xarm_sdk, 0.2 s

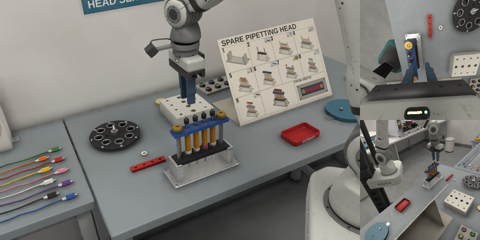R 492 -156 231, 1 0 -100, 69 -72 1, 27. Base. Camera 234 622 665, 29 -80 -52, -95 -31 -6
arm.set_servo_cartesian([492.2, -156.1, 230.6, 179.6, -0.2, 43.8])
arm.set_gripper_position(212)
base.move(0.0, 0.0, 0.0)

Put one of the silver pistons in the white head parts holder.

arm.set_servo_cartesian([443.4, -167.2, 224.4, 179.7, 0.0, 43.8])
